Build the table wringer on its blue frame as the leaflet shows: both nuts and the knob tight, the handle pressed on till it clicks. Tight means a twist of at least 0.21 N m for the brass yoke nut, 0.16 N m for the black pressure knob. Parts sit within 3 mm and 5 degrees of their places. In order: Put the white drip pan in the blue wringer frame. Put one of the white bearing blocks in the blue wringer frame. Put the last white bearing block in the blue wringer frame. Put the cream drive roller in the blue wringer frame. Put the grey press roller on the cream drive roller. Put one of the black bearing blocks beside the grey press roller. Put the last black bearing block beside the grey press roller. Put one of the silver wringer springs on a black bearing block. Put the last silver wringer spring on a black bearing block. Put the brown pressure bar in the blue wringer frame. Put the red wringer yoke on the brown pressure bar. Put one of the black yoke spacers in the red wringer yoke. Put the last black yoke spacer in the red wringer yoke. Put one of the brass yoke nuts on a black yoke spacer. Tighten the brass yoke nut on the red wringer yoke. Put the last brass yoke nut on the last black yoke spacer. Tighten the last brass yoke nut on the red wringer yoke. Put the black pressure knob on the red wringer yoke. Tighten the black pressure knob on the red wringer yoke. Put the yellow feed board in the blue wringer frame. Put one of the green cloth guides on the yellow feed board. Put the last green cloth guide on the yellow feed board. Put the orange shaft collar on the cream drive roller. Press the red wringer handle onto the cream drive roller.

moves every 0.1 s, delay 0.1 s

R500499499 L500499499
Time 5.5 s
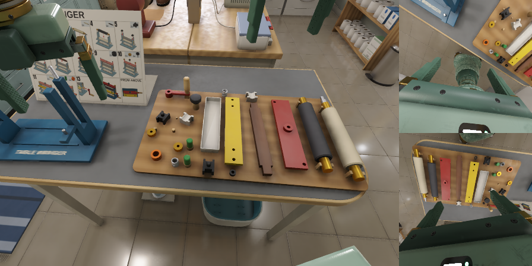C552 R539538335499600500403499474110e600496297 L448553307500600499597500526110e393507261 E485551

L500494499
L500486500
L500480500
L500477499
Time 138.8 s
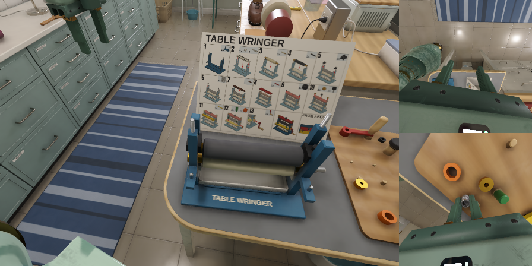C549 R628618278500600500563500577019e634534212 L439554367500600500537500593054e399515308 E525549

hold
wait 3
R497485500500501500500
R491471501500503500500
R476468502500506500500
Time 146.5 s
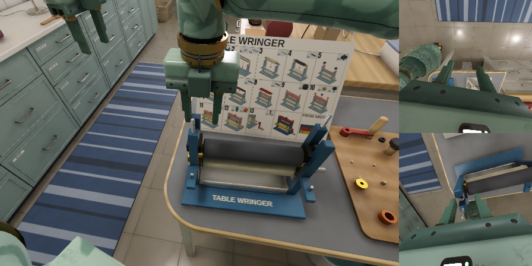C549 R507565317500600499599500487042e565509273 L439554367500600500537500593054e399515309 E525549

R548508514500502500500
R549512514500502500500
R549512513500503500500
R549512513500503499500
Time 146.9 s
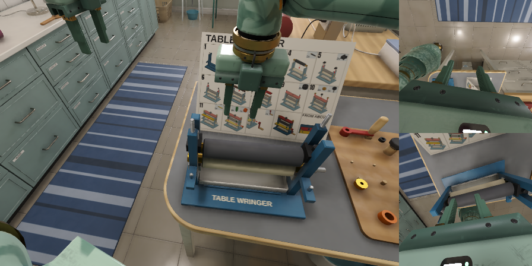C549 R529569324499600499598501483042e579512271 L439554366500600500537500593054e399515308 E525549

R549512512500503499500
R548513510
R549513507500502500500
R550513503501503500500
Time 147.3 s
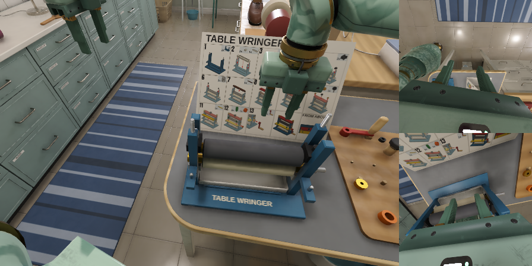C549 R551575328499600499598500479042e590515267 L439554366500600500537500593054e399515308 E525549

R550513500501503499500
R550513497500503499500
R549513495500503500500
R549513492500502500500
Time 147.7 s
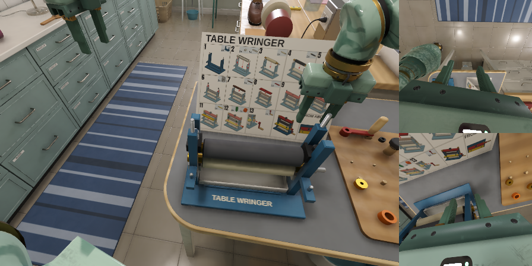C549 R573581328499600500597501474042e602519261 L439554366500600500537500593054e399515308 E525549

R550514490500502499500
R549513488500503499500
R548513486500503500500
R547513485500503500500
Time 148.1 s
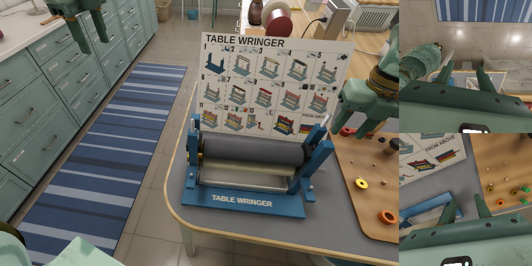C549 R595587323499600500596501471042e612522253 L439554366500600500537500593054e399515308 E525549

R547513484
R547513483500502499500
R547513482500503499500
R547513480500503500500
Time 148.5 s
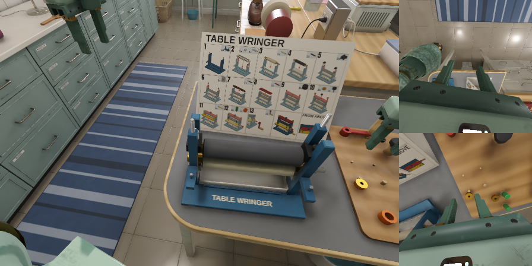C549 R617594316500600500594500467042e620526244 L439554366500600500537500593054e399515308 E525549

R546513479500503500500
R545512479500503500500
R545512478500502500500
R545513478500502499500
